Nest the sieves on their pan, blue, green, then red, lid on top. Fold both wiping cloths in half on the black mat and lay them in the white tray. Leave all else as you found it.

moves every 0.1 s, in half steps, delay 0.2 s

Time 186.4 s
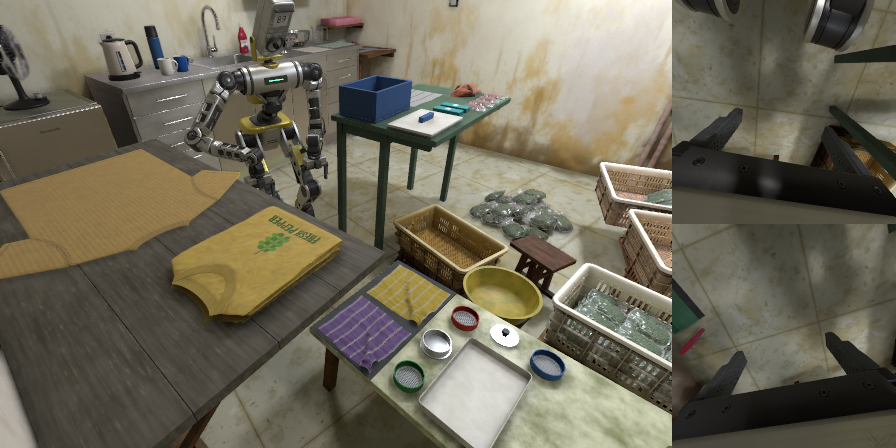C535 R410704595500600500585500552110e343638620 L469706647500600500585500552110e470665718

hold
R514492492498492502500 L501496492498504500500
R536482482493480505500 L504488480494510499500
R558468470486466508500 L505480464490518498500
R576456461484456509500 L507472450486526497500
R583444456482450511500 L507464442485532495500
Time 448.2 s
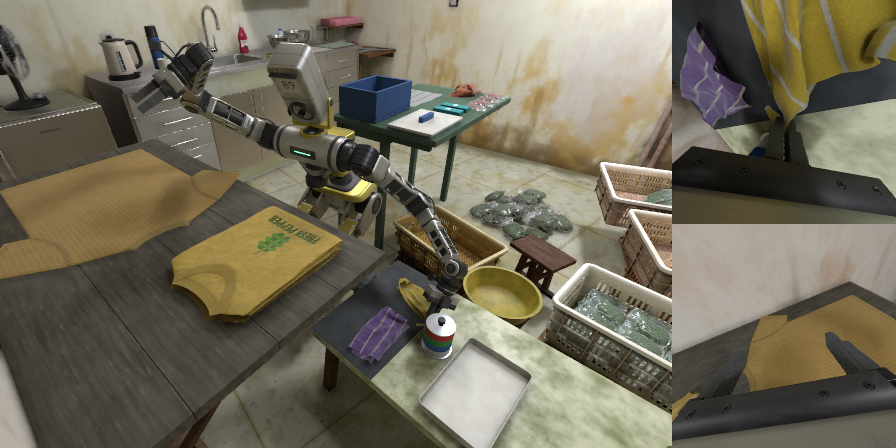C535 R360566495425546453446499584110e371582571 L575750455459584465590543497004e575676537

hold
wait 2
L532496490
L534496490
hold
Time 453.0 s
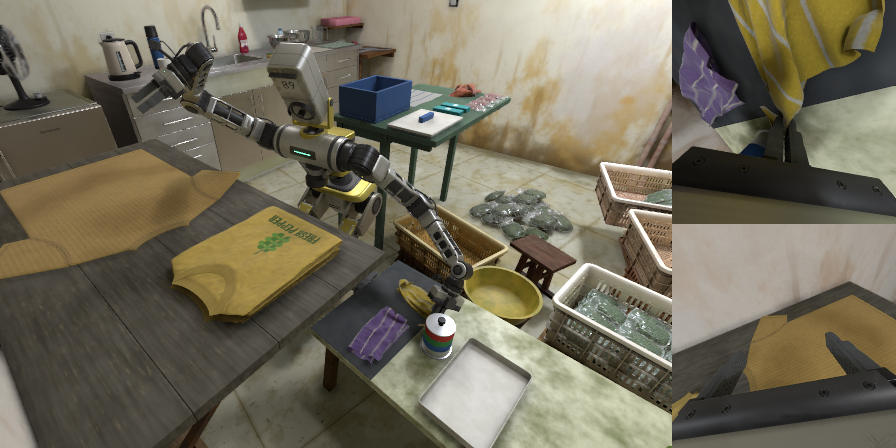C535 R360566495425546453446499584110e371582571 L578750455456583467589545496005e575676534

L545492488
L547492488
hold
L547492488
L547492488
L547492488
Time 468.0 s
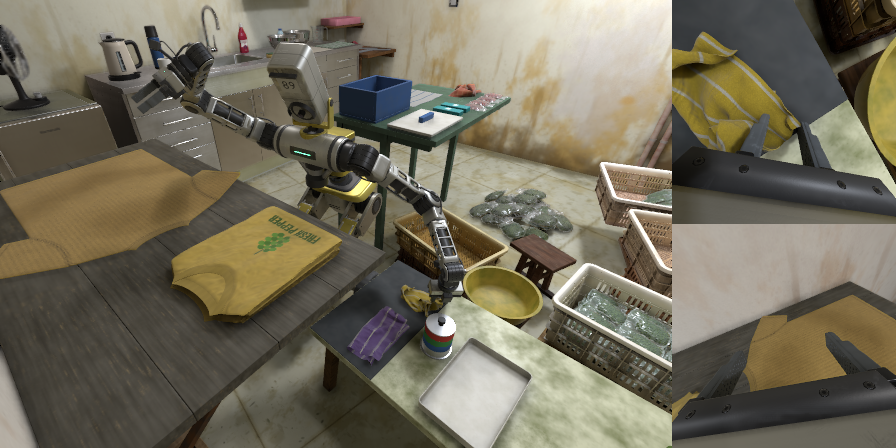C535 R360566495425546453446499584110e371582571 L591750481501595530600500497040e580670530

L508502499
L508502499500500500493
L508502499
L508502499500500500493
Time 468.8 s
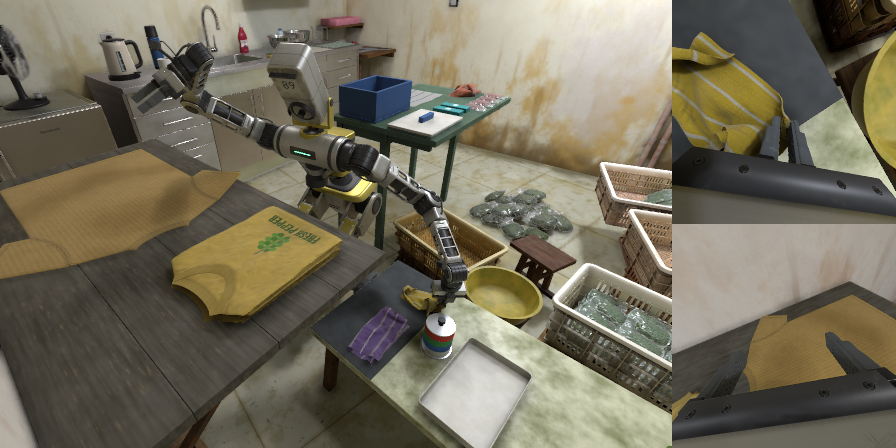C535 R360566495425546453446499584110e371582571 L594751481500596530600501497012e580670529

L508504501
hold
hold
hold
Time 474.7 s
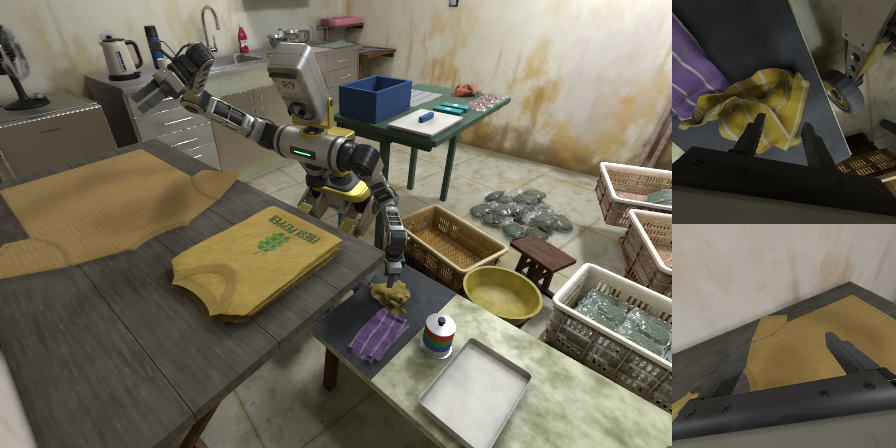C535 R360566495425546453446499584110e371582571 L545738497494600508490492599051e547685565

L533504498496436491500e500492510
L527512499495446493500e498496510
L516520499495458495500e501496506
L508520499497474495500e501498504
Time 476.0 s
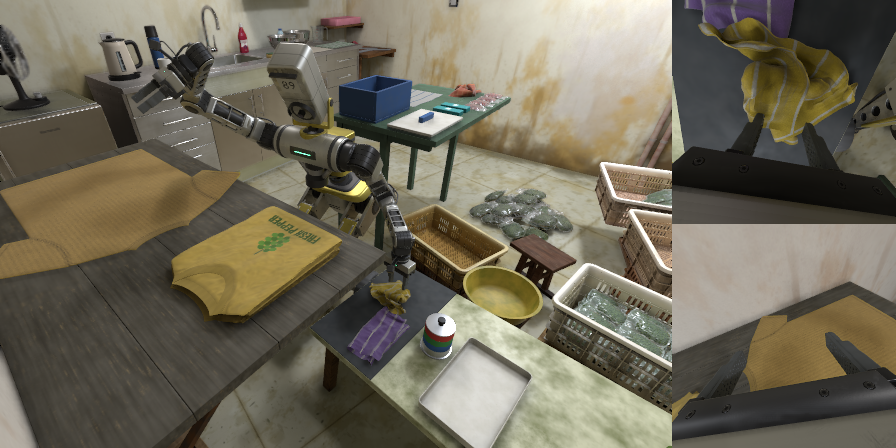C535 R360566495425546453446499584110e371582571 L554743496500600500431500573054e546683568

L499522504
L500518500
L500510500
L500504502500500500492
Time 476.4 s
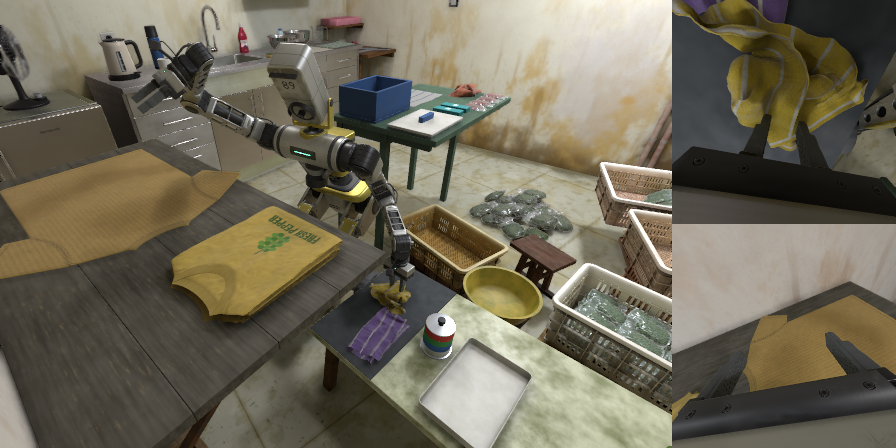C535 R360566495425546453446499584110e371582571 L554748499500600500431500573036e546682569

L497500504e508494501
L495500505500500500490e511490504
L493500505e507492505
L493500505500500500492e499496504
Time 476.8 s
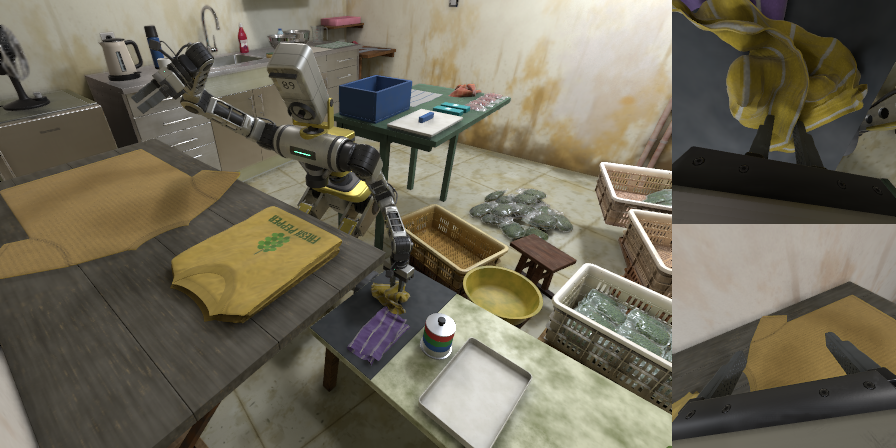C535 R360566495425546453446499584110e371582571 L553750499500600500431500573028e546682569

L495502507
L494502509500500500494
L495500507500500500494
L495502507
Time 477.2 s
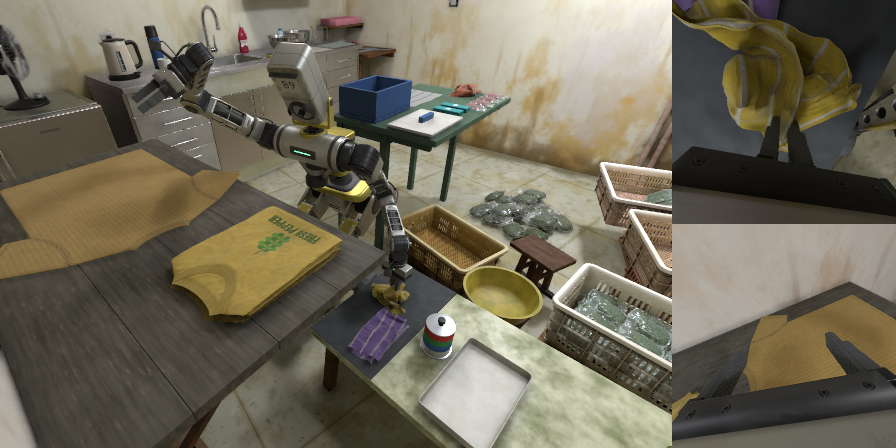C535 R360566495425546453446499584110e371582571 L552750500500600500431500573012e546681571

hold
L498500502
hold
hold
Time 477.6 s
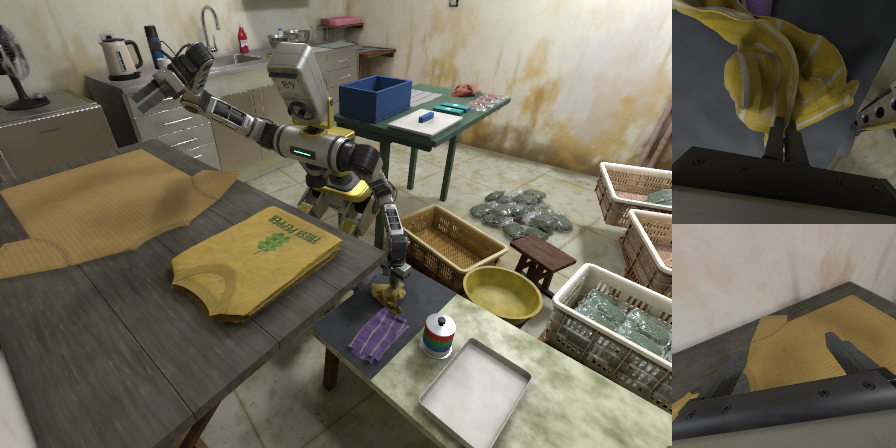C535 R360566495425546453446499584110e371582571 L551750501500600499431501573004e545680572

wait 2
L504484499
L511466496
L524460492
L534462492
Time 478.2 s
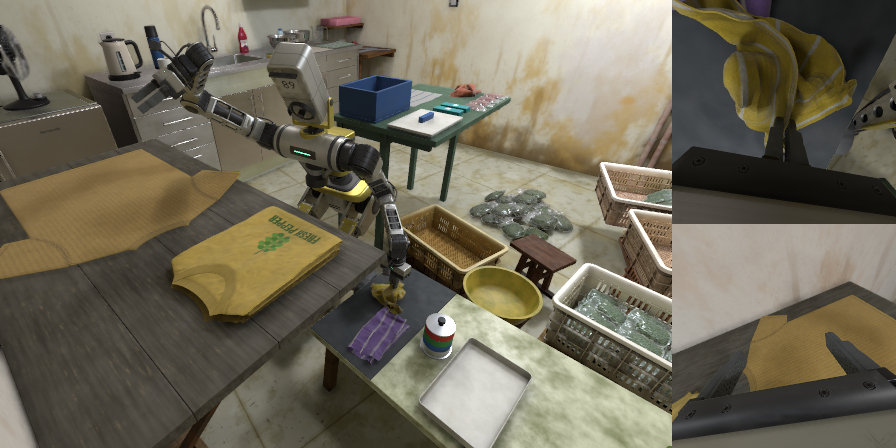C535 R360566495425546453446499584110e371582571 L551749501500600500431500573004e546680572

L542468492
L544472492
L542476494
L536480494
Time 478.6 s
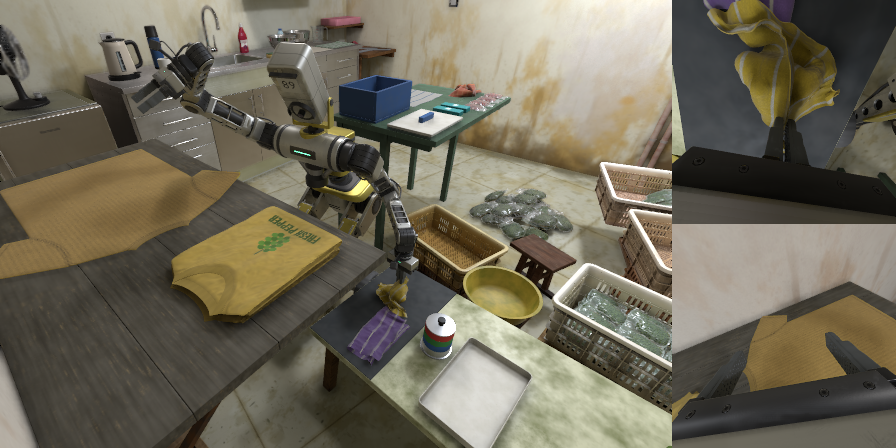C535 R360566495425546453446499584110e371582571 L558741499500600500431500573004e550678571

L521488496
hold
hold
hold
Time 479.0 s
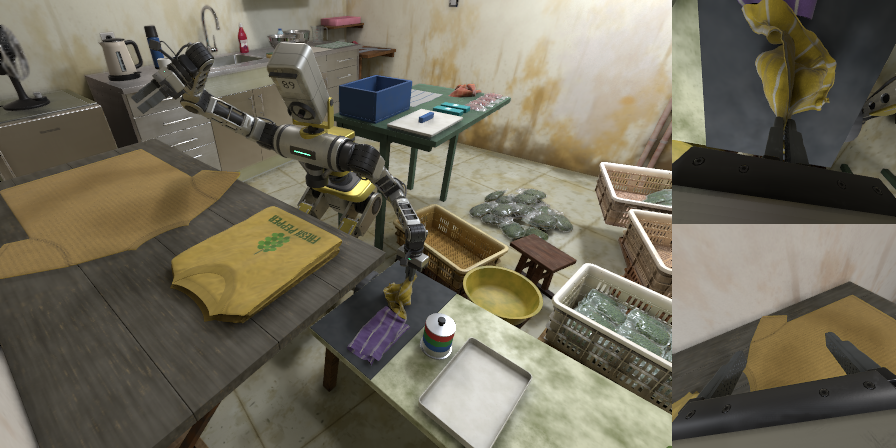C535 R360566495425546453446499584110e371582571 L565737498500600500431500573004e555677570

L514502515
L529500528
L539500534
L543502532e496486520
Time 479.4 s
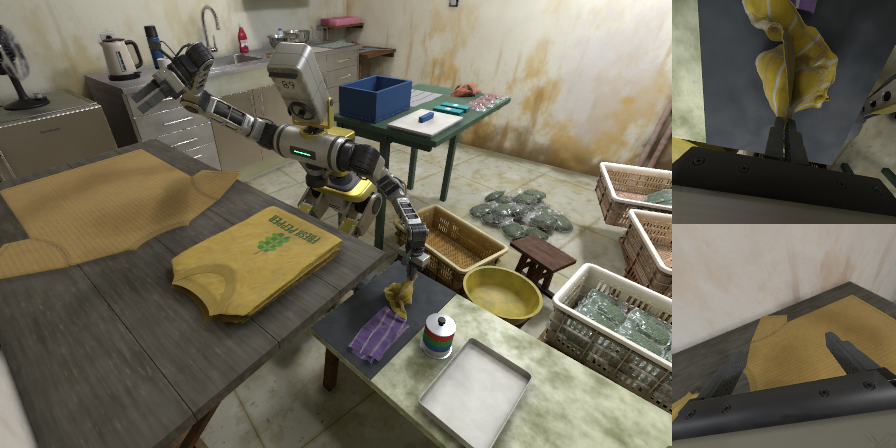C535 R360566495425546453446499584110e371582571 L567737500500600500431500573004e555676570

L551504534e489494514
L559504535e484504507
L565508524e493510495
L568512508e514508480
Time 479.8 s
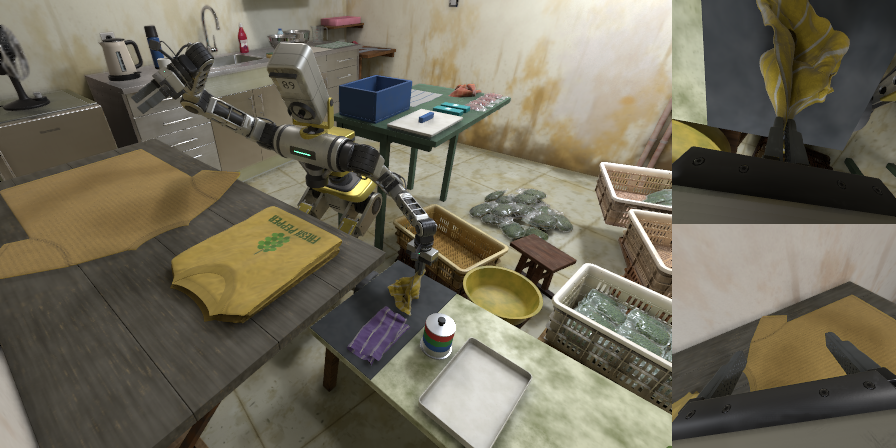C535 R360566495425546453446499584110e371582571 L578737508500600500431500573004e554673575

L566516484
L559518466
L548520458
L541522457
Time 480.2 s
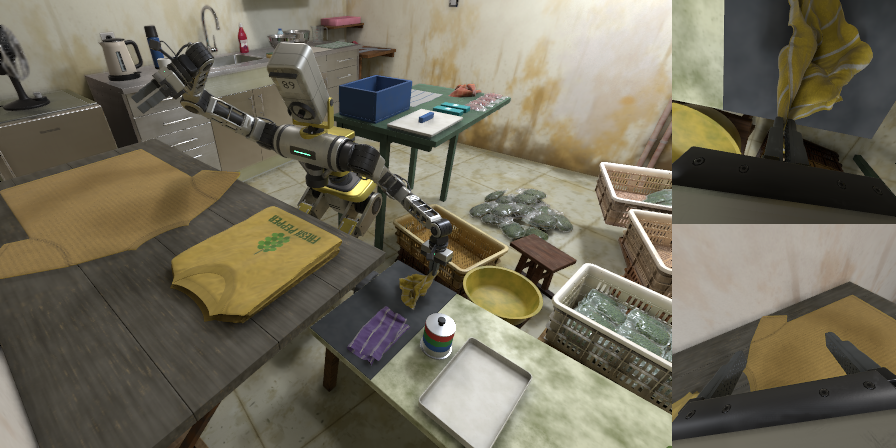C535 R360566495425546453446499584110e371582571 L590740508500600500431500573004e556675571

L534524459
L529524463
L525524466
L520522471
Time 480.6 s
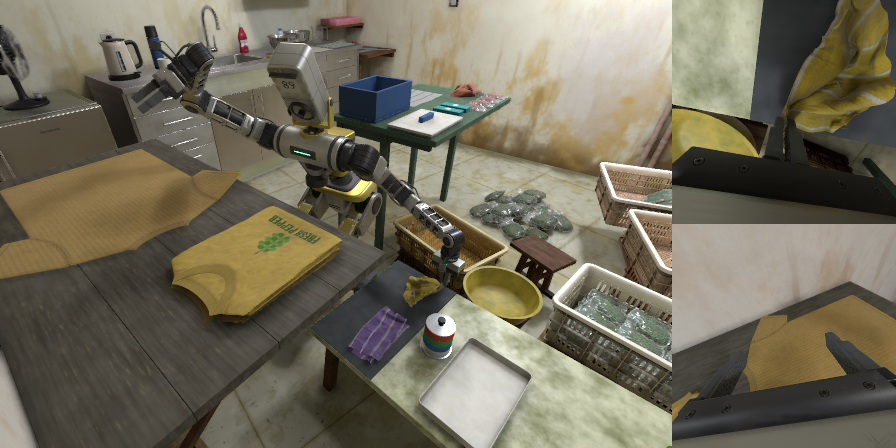C535 R360566495425546453446499584110e371582571 L600745498500600500431500573004e563678560

L512512482
hold
hold
L500502500500500500500
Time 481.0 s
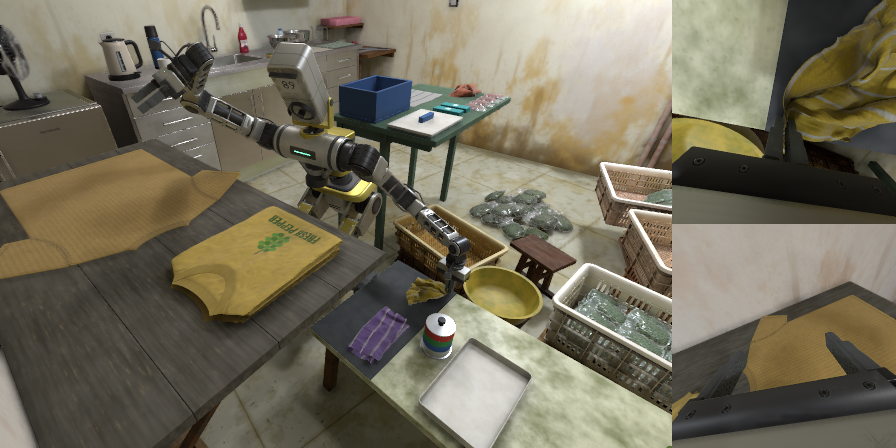C535 R360566495425546453446499584110e371582571 L604749493500600500431500573005e566679553

hold
L500500500500500500525
hold
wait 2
L498498502500500500508
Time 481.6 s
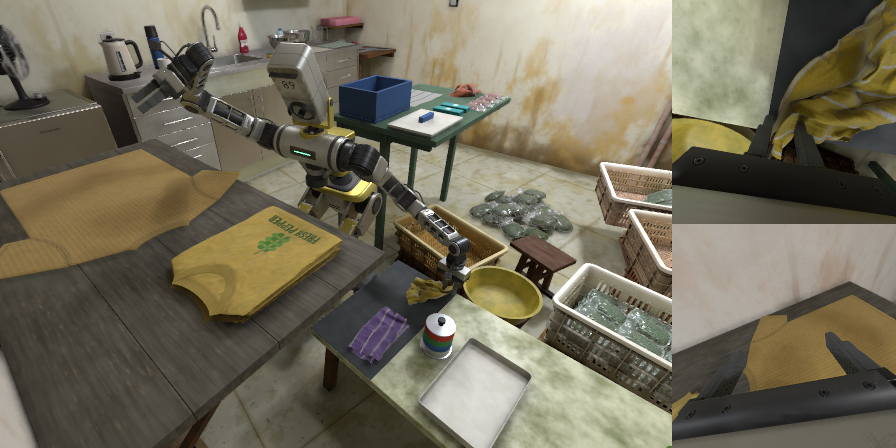C535 R360566495425546453446499584110e371582571 L604749493500600500431500573030e566679553

L493478507500502500500
L488456512500510500506
L480456521500532500500
L475470526500554500503
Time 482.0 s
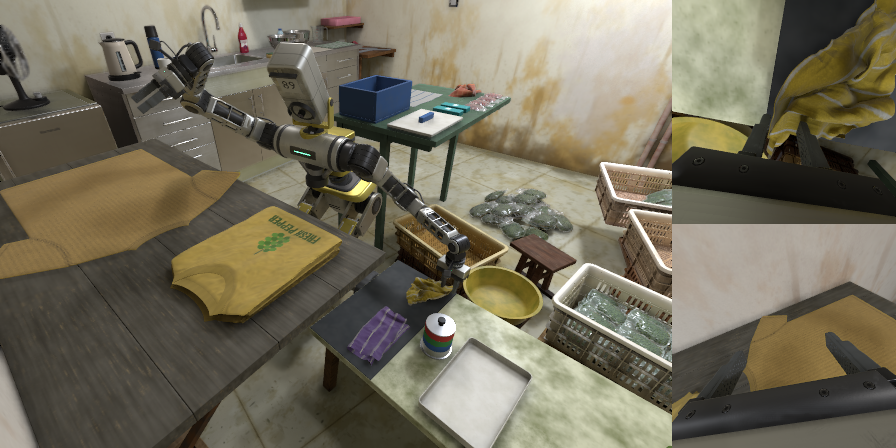C535 R360566494425546453446499584110e371582571 L603746494500600500432500574044e566679554

L475484528500564500500
L475490524500566500504e494484531
L475496524502566500500e481500525
L478498522500566502503e480500523
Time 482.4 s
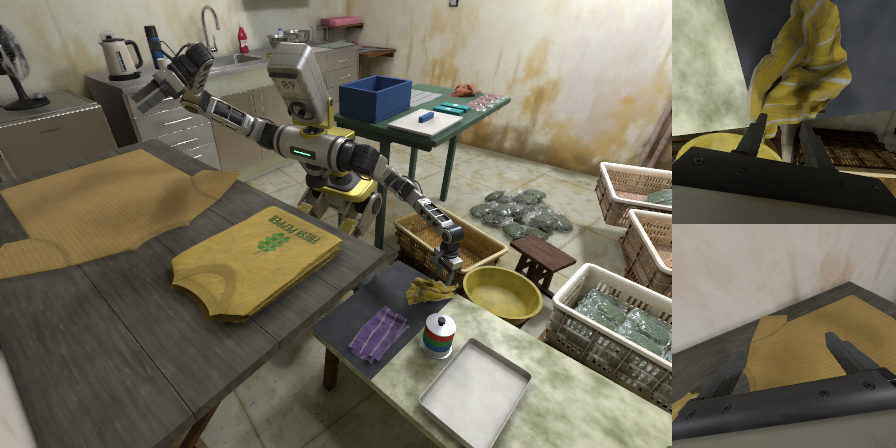C535 R360566495425546453446499584110e371582571 L598740500500600500467500594051e566673563

L478500522500568502500e480498523
L478504522500564500500e480500521
L483512517500552500500e479508512
L490520512500536500500e481512505
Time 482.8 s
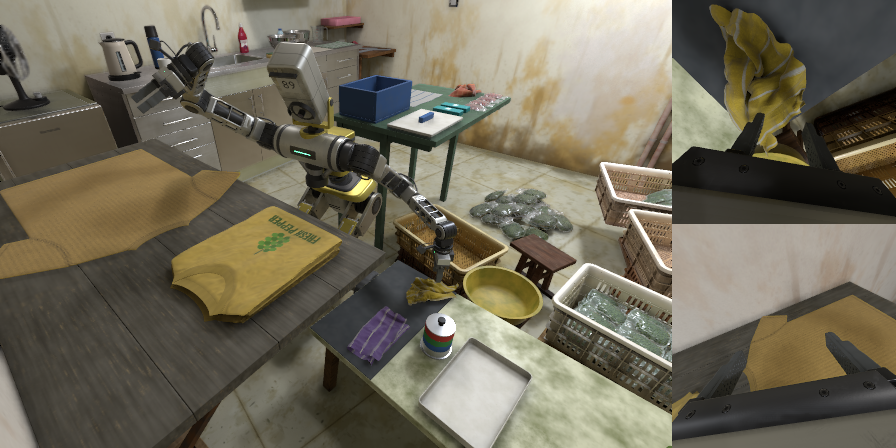C535 R360566495425546453446499584110e371582571 L593739504500600500510500599053e562673568

L495520505500520500500e486512499
L498514502500508500500
hold
hold
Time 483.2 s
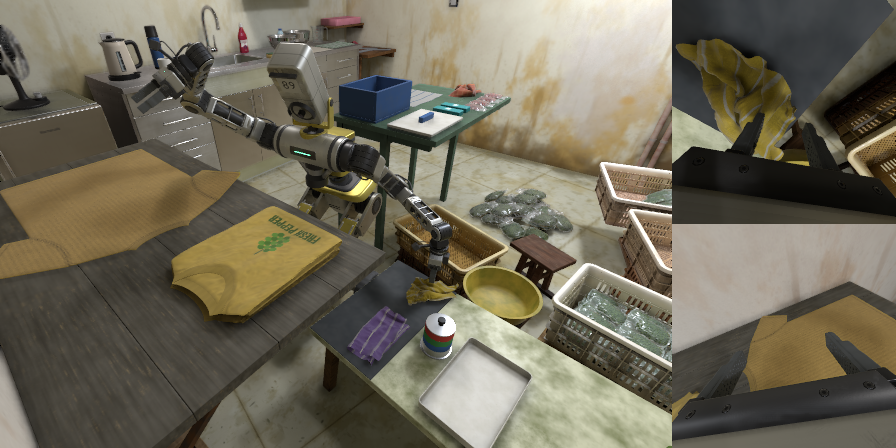C535 R360566495425546453446499584110e371582571 L591742507500600500538500592053e558675570

hold
L500506502502494500496
L499512504500486500485
L499516506500478500500
L499518508500474500494
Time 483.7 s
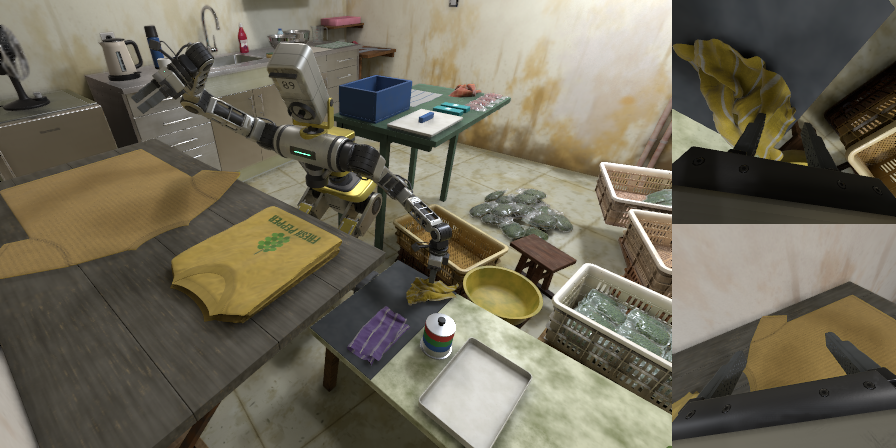C535 R360566495425546453446499584110e371582571 L591743507500600500539500592050e558675570

L499520506500478500500
L499520504500482498500
L500520502
L500520502500496500500
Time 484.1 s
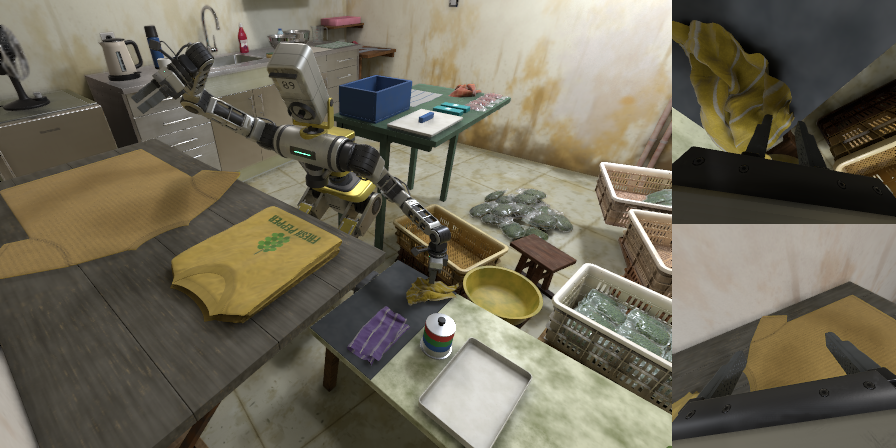C535 R360566495425546453446499584110e371582571 L590748508500600500521500598032e554678569

hold
L500508500500500500493
L502502502
L501504504500500500486
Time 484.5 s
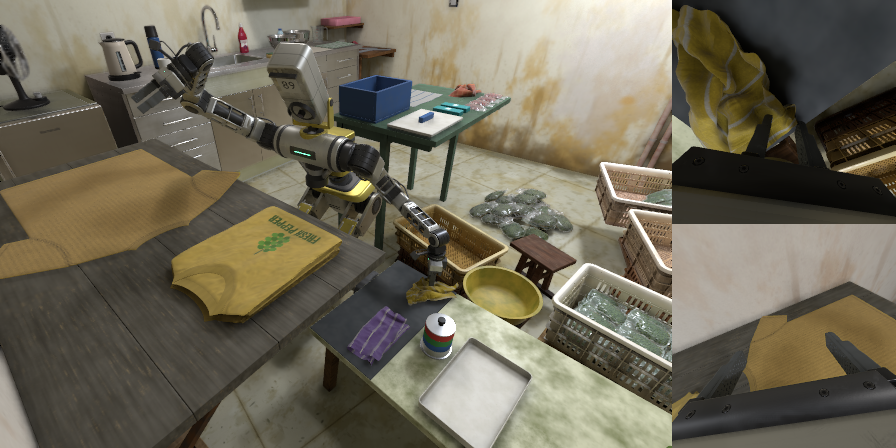C535 R360566495425546453446499584110e371582571 L590751509500600500517500599032e553679568

L501504506
L501504508502500500493
L502504509
L502504509502500500494
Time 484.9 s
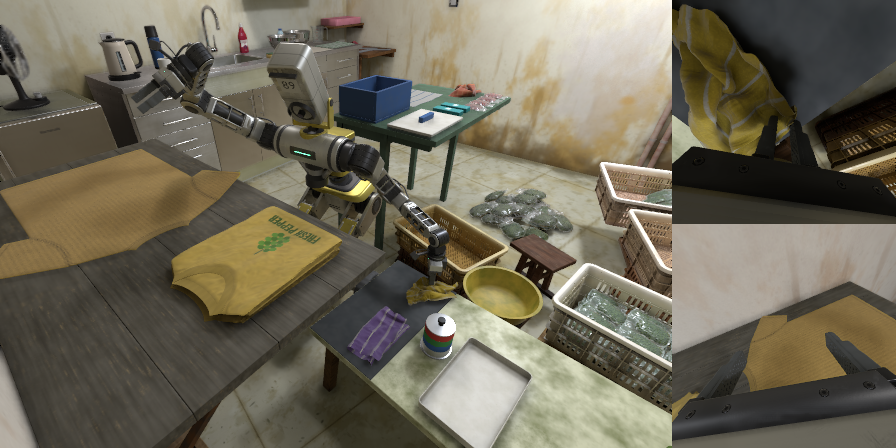C535 R360567495425546453446499584110e371582571 L590751509500600499517501599019e553679568

L502504509502500500494
L500504510
L501504508
hold
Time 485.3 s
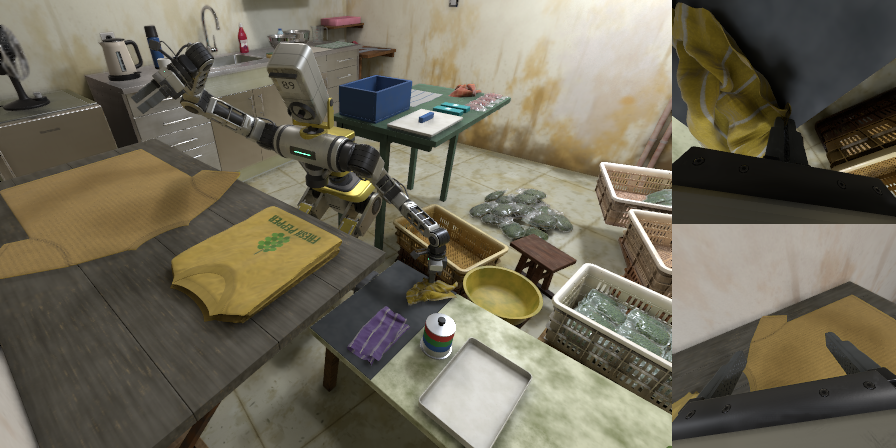C535 R360567495425546453446499584110e371582571 L590751510500600499517501599003e553679569

hold
L499496508502494498500
L494486511502486498500
L483478515500482500500
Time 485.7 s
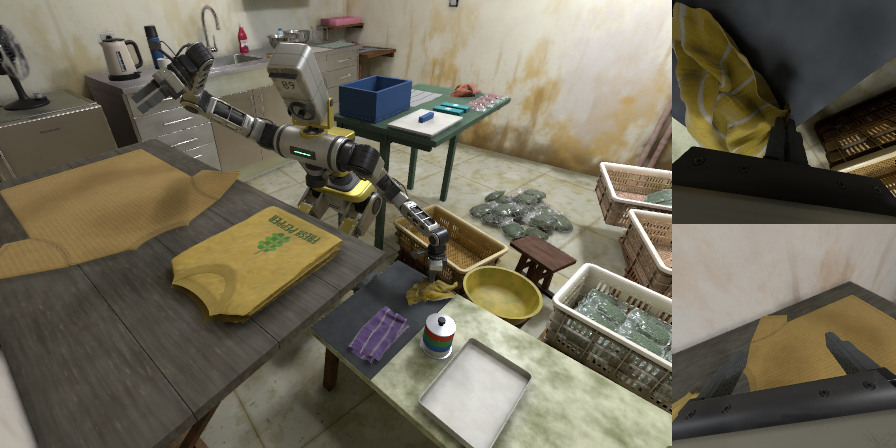C535 R360567495425546453446499584110e371582571 L590751510500600500516500599003e553679569

L472476521500480500500
L467480526500482500500e476484532
L466486530500486500500e485472538
L467492526500488500500e491468535
